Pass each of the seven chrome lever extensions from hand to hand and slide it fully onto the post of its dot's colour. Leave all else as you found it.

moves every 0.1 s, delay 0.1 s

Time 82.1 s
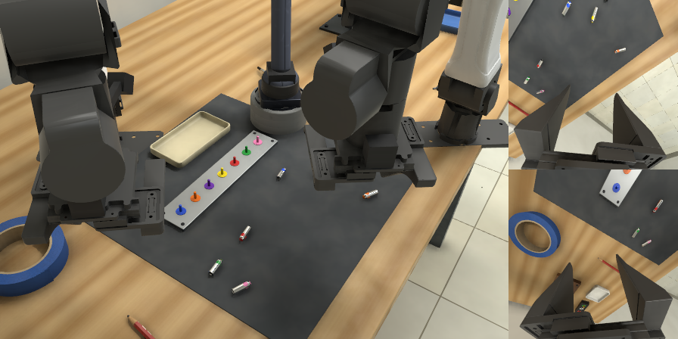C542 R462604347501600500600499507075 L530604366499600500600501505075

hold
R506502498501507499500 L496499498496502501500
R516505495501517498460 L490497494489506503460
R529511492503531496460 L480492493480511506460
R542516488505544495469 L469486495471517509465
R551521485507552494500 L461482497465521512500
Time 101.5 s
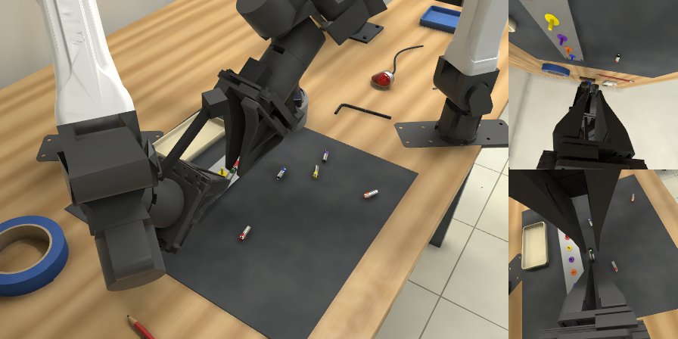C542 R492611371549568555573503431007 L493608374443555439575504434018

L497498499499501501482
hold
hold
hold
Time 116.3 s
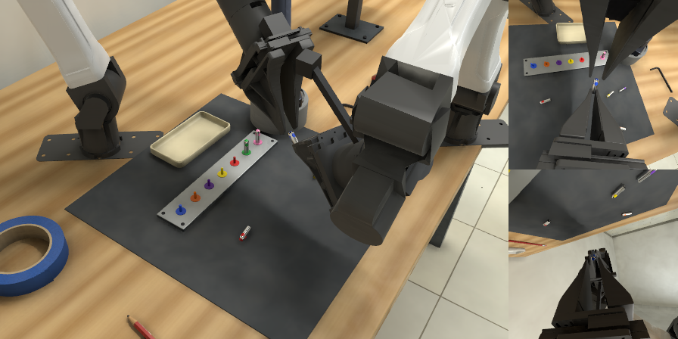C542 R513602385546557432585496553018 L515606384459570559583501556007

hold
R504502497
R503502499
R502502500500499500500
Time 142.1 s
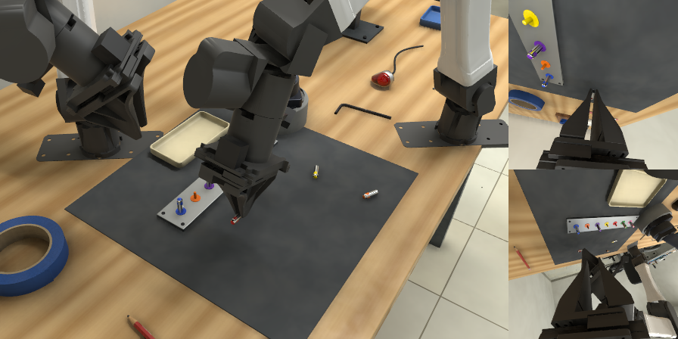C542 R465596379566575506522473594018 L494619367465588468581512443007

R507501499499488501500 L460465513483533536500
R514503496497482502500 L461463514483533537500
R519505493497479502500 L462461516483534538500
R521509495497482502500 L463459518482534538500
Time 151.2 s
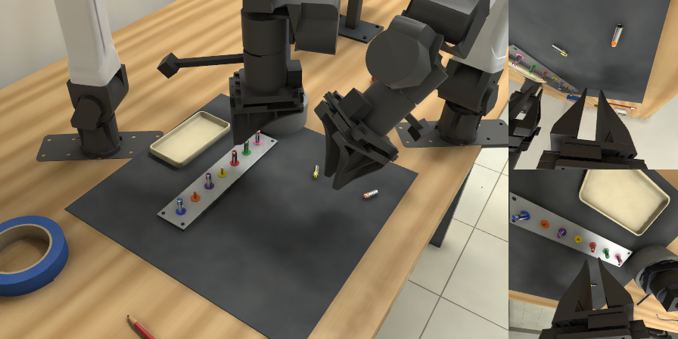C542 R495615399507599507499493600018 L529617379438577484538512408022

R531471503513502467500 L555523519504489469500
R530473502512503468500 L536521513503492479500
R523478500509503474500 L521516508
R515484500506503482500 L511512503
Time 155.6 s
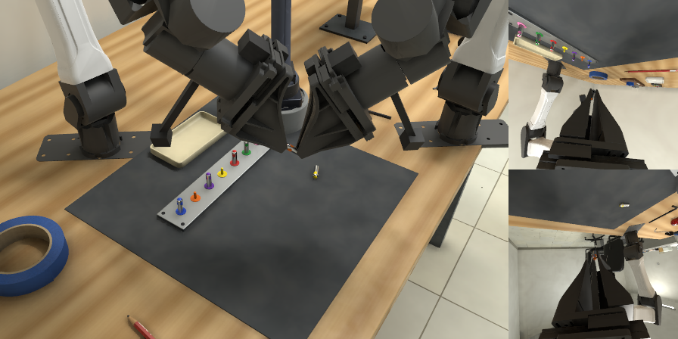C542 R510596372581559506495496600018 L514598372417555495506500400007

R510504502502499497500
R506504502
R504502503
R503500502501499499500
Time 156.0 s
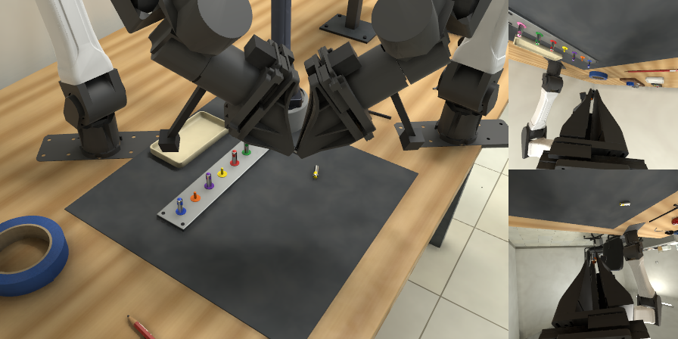C542 R512597372582557507494495600018 L514598372417555495506500400007

R503499502501499499482
hold
hold
hold
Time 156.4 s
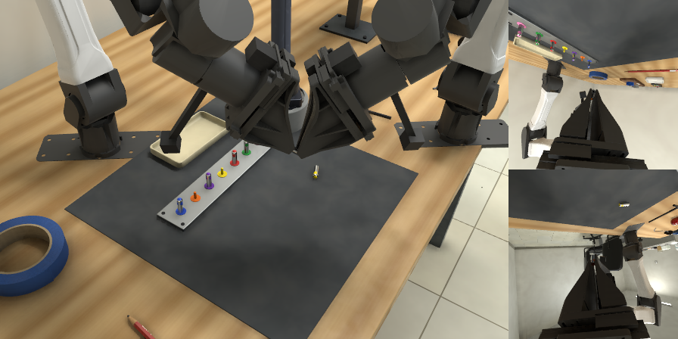C542 R512598373582557508494495600007 L514598372417555495506500400007

hold
hold
L498497498499501501511
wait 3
R499499501500499500500 L502499502499502501500
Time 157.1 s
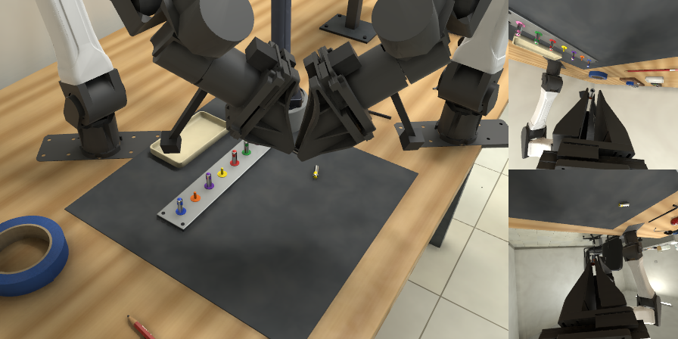C542 R513598373582557508494495600007 L514598372416555494507500400018

R492499502500499502500 L508502505499504500500
R480505503499499510500 L513502502498507498500
R465514506498499522500 L516499495496512497500
R450523508497500534500 L515493482493516495500
R437531510497501546500 L512487470491519494500
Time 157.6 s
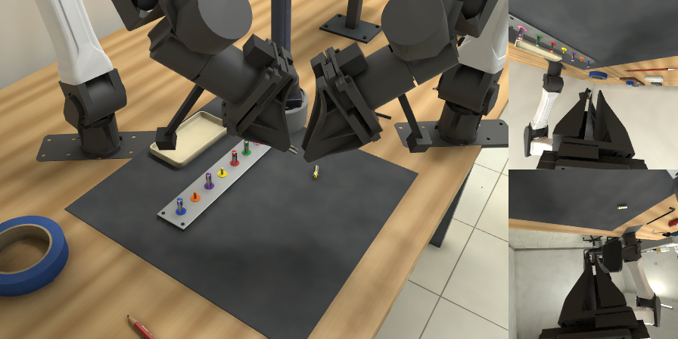C542 R510597373579560508494495600007 L517598371417555495504498400018

R430536512497503553500 L509482462490520494500
R428536513497504556500 L508480459490519494500
R430535513496504555500 L506482463492516495500
R436535512495503551500 L504485471495511497500
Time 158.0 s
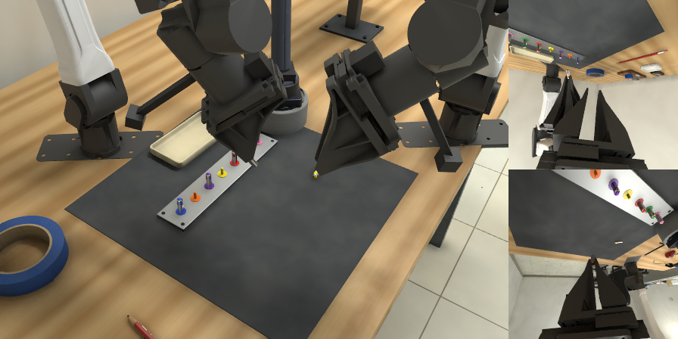C542 R497605375550586505496496600007 L518591357419558500491487401018

R448533510496503542500 L502491483498506498500
R464530507497501530500 L502496494
R478524504498501519500
R487516501 L500501503502502500500
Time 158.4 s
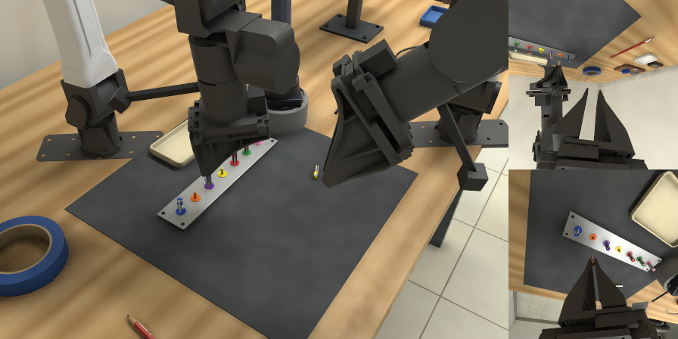C542 R483616380509599504497496600007 L519587348420560502484481403018

R493509500499501505500 L500501503
hold
hold
hold
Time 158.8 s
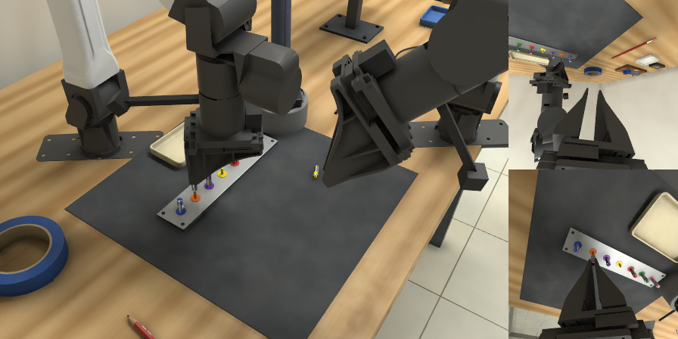C542 R479620381500600504497496600007 L519587348420561503483482403018

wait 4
R500500498
R501500498499500500500
R501501498
R501502498499500499500
R501503498
R501505498
R502507498
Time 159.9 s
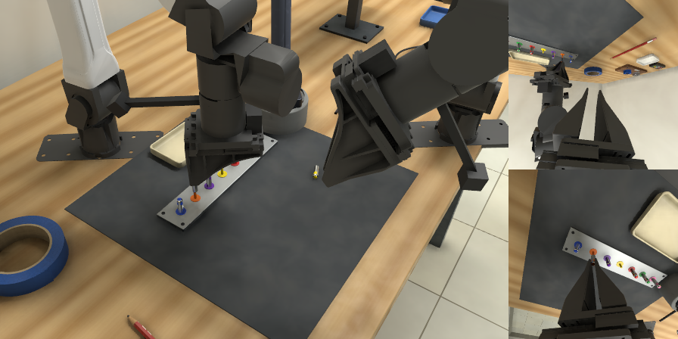C542 R479620380501600504497496600007 L519587348420560503483482403018

R502508498
R502508499
R501507500500500500500
hold
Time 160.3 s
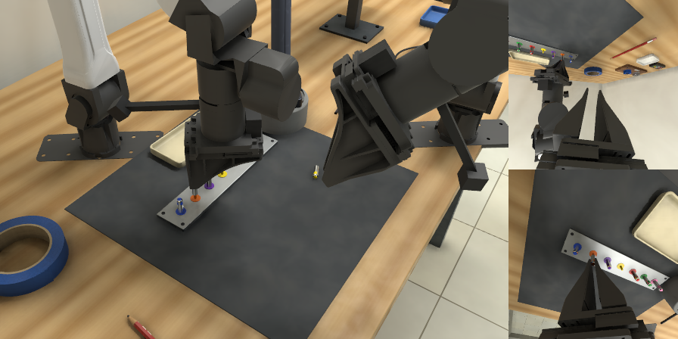C542 R479622380500600504497496600007 L519587348420560503483482403018

hold
hold
hold
R502503499499501500500
R502506498498501500500
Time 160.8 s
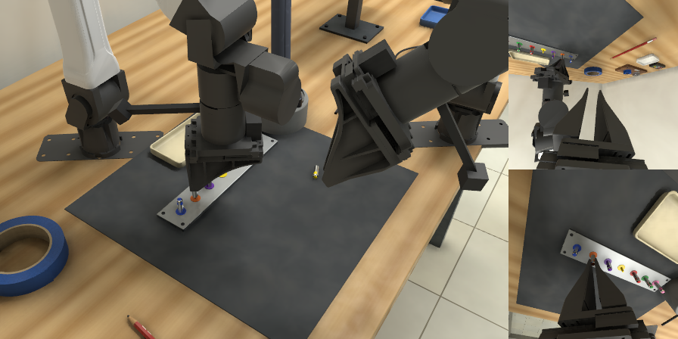C542 R479623380500600504497496600007 L519587348420560503483482403018

R501508499
R501508500499501500500
hold
hold
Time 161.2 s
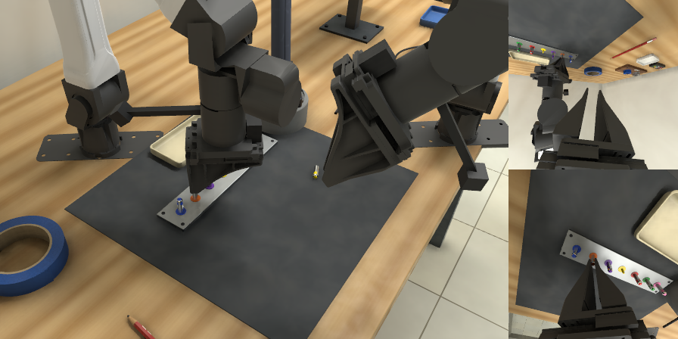C542 R479624381500600503497497600007 L519587348420560503483482403018

R500503499
R500501499499501500518
hold
R501501499
hold
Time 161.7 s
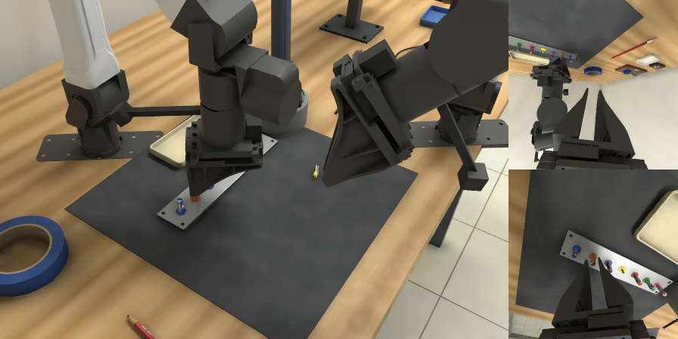C542 R479624381500600503497497600025 L519587348420560503483482403018

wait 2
R497494500500500501500 L506496509500506500500
R495488501501500502500 L513491515499511500500
R495480502501502503500 L522483518499515501500
R497475502501506502497 L528477518498516501500
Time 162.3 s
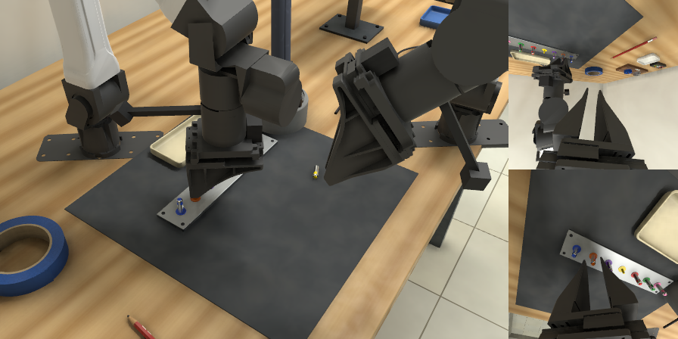C542 R479624380500600503497497600025 L520586348420561504481482404018

R506477501498516500500 L525477513
R516481500496528498500 L519483508500508501500
R527488498494539496500 L511491505
R535494497492548495500
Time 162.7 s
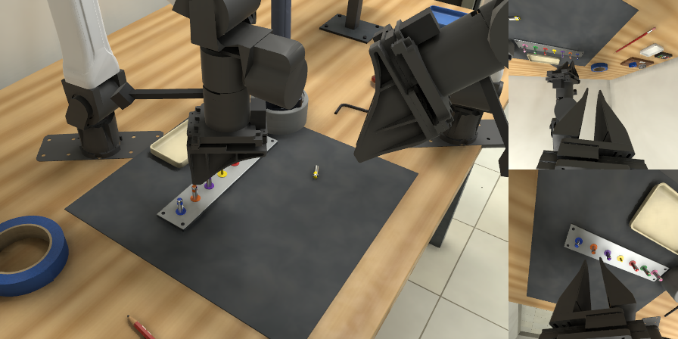C542 R481617380501600502505498600022 L527579349421560509472477407018

R540498497492552494500
R543500498491554493500
R545501499490555493500
R545502502490556493500 L499499502500501501500
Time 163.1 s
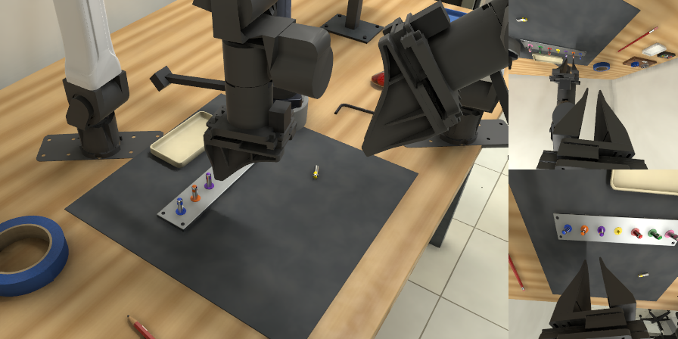C542 R491615379505600494545503589022 L529578350421560511470478407018

R544503505490556492500
R542504509490557492500
R540504514490557493500
R539505517491557493500
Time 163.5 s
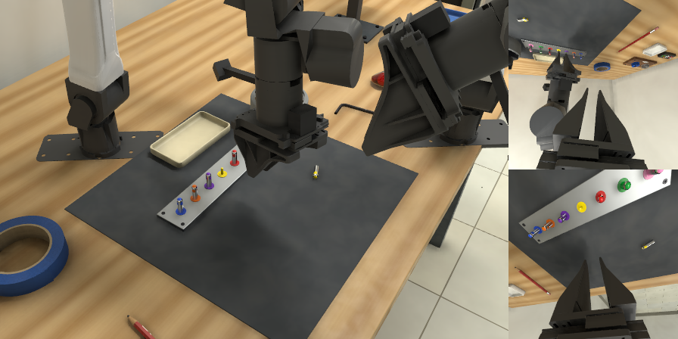C542 R504616381505598483580506559022 L529578350421560512470478407018

R538507520491557493500
R535509523491557493500
R534511524491553494500
R532513524492547494500
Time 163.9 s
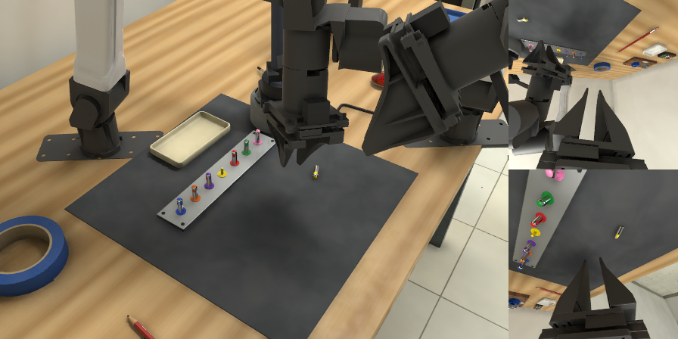C542 R515618388501597475599503517022 L529578350421560512470479407018

R527514519
R520515514495520497500
R510514507
R503511503498505500500
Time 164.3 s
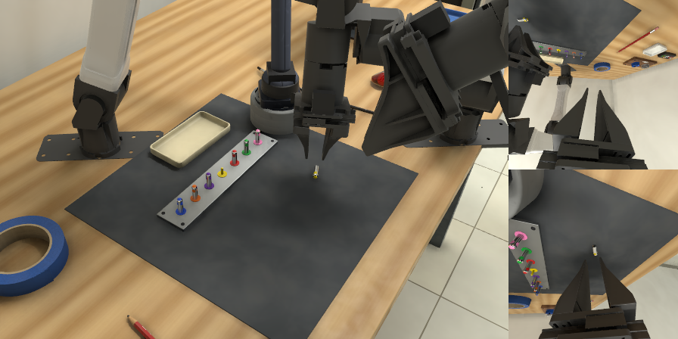C542 R524622396496595470598499483022 L529578350421560512470479407018

hold
hold
R501503498
hold
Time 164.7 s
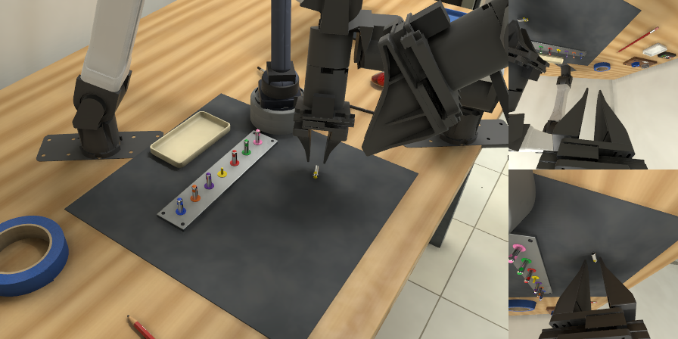C542 R525624397495595469598499479022 L529578350421560512470479407018

hold
R503506499499502499500
R505510499499502498500
R503513500499502499500
R502513500499502500500
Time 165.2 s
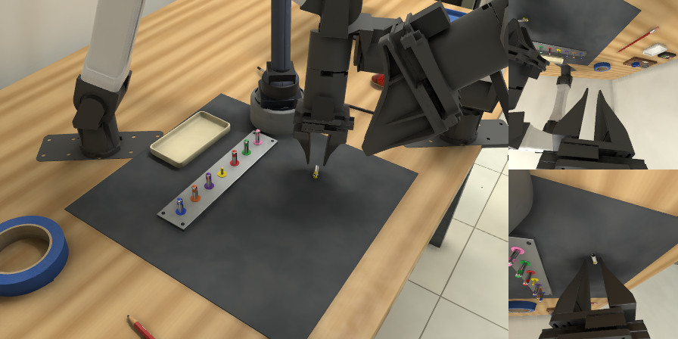C542 R525626397494595469598499479022 L529578350421560512470479407018

R501509499
hold
hold
R501503499499501499478
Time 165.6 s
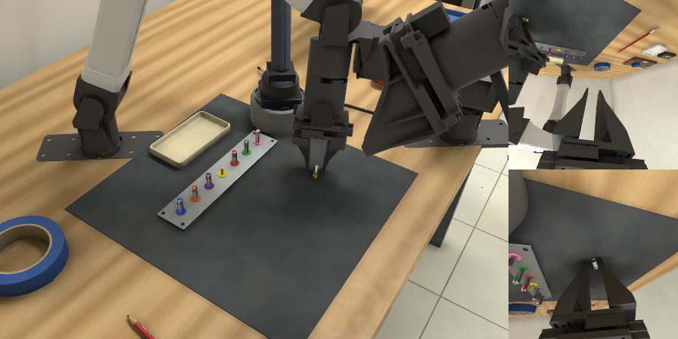C542 R525628397494595469598499478022 L529578350421560512470479407018

hold
hold
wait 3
R492491494498496503500
R485479488495491505500
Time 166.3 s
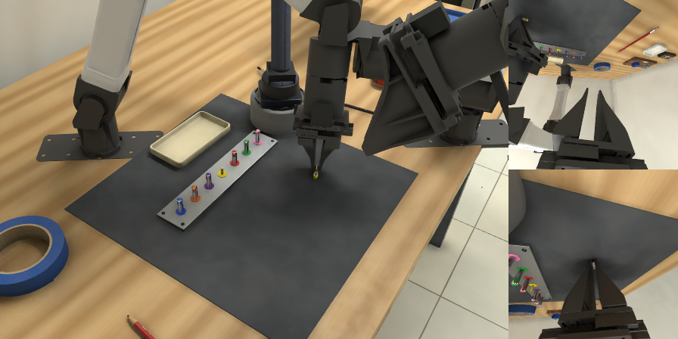C542 R525628397495595469598498478007 L529578350421560512470479407018

R478464473489480506500
R473453459483469505500
R467450447478462504500
R464451444474458504500 L499499503
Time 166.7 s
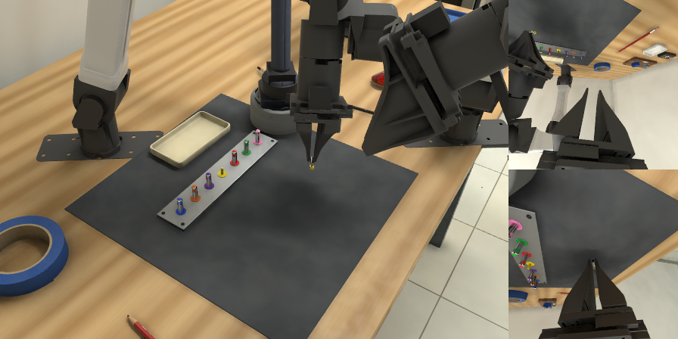C542 R521618390499592461600497492007 L529578350421560512470479407018

R469453447472457503500 L496500511498505502500
R478455453471458503500 L492501522496511504500
R489458463470459502500 L489503538494517506500
R499460474470460501500 L486506552493522507500
